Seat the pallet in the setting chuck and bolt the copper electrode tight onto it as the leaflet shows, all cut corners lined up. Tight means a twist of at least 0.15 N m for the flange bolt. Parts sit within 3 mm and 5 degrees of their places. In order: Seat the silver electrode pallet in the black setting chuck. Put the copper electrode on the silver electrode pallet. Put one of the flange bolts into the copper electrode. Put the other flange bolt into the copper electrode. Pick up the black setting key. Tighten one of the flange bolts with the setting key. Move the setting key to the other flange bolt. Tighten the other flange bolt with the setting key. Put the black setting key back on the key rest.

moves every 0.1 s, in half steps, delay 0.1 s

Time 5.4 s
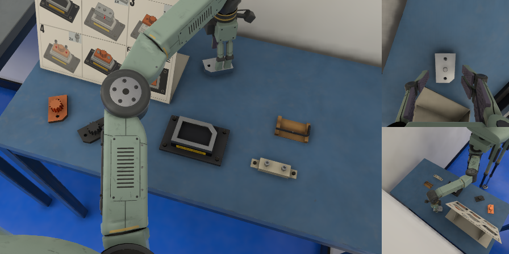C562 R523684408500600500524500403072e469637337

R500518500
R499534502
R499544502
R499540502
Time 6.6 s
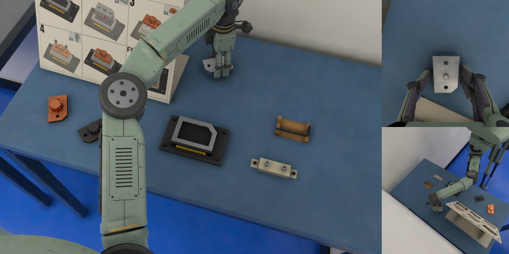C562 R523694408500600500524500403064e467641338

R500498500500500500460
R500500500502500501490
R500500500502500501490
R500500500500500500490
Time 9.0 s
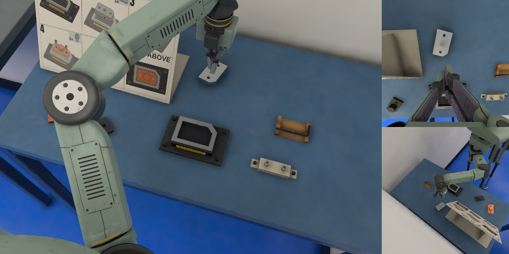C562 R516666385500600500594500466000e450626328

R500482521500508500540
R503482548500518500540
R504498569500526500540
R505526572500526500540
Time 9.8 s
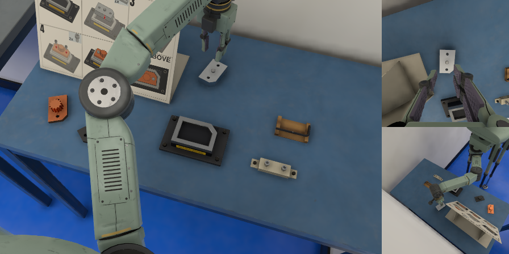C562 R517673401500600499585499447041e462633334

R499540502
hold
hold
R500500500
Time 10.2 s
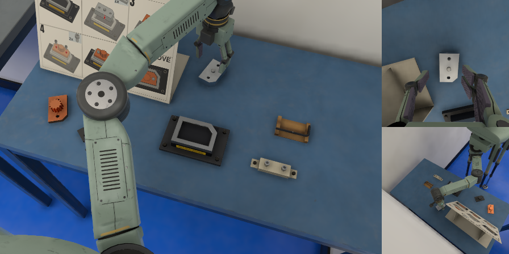C562 R517683402500600500584500445076e459638335

hold
R501504498
R505510496
R508522493
R508540493500502500500
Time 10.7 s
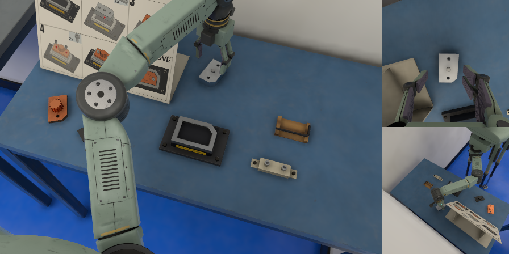C562 R518683402500600500584500445076e459638335

R506548494
R502542497
R501526498
R501512498
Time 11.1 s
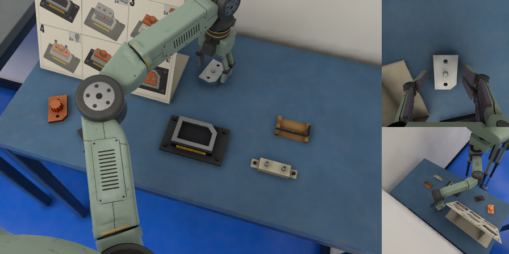C562 R519692401500600500583500445076e457641336

R500504500
hold
R500500500500500500460
R500500500500500500460
R500500500500500500460
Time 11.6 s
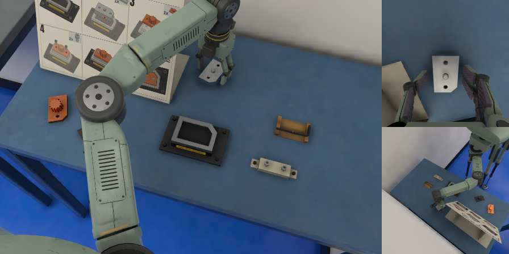C562 R519694401500600500583500445075e456642336

R500500500500500500460
R502500501500500500460
R502500501500500500460
R500500500500500500490
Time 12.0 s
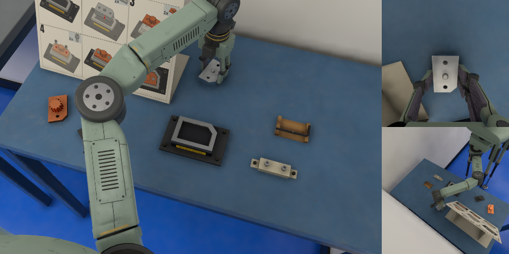C562 R519694401500600500583500445052e456642336

R500500500500500500490
R500500500500500500490
hold
hold
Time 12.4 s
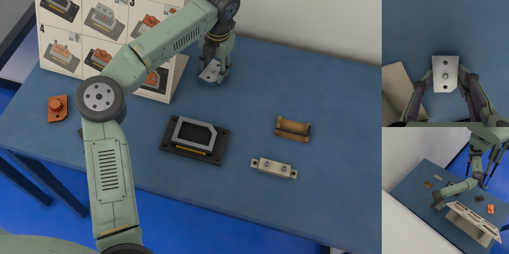C562 R519694401500600500583500445051e457642336

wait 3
R500486500
R500466500
R500432496500496500500
R498406487500490500500
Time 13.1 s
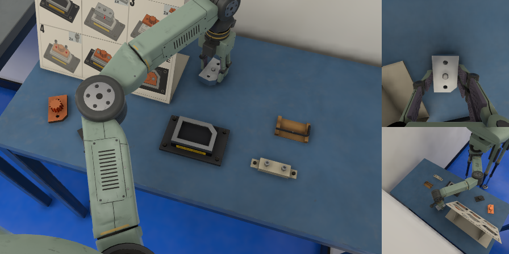C562 R519691401500600500583500445051e457641336

R492394470500472500500
R487402451500452500500
R480430426499428502500
R475464407499412502500e432464461
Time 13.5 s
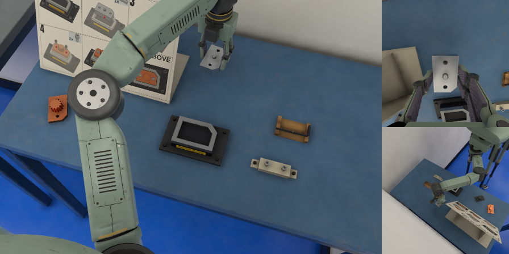C562 R518671395501600500593500462051e456630332

R472486396498400499500e419480460
R472494392498396499500e420496463
R472498392497396501500e427506467
R471502393496396500500e433504464
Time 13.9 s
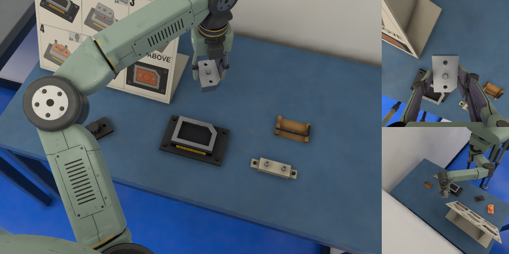C562 R513666375500600501596499529051e440625323

R471510393497396498500e435510465
R473520399498402499500e442502460
R481542420497424501500e454498464
R486560444497446501500e464516482
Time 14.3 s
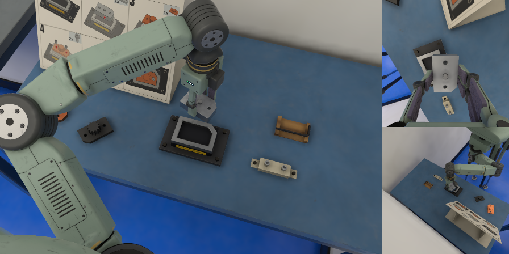C562 R507668353500600501552499585051e427626315

R494558471498470499500e476542505
R497544489498488499500e488542514
R499520497
R500504500
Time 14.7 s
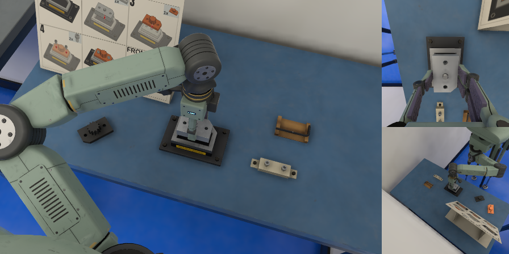C562 R505679345500600500528500596051e421632314

hold
hold
R500506500
R502514501
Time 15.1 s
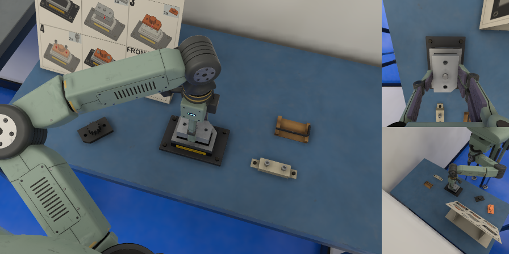C562 R505680345500600500528500596051e421632314

R502522501
R500524500
R500518500
hold
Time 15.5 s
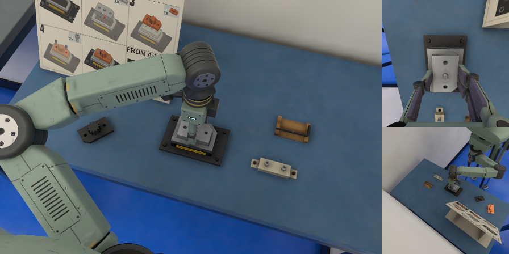C562 R505685345500600500528500596051e421633315

R500500500
hold
R500502500500500500514
hold
hold
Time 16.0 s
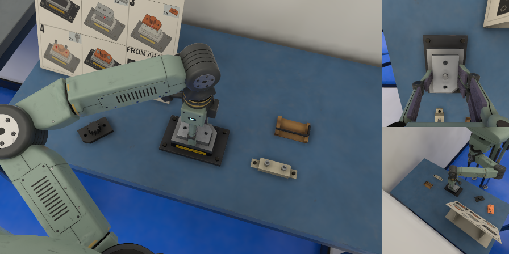C562 R505685345500600500528500596056e421634315

hold
hold
hold
R500488500
R497476501
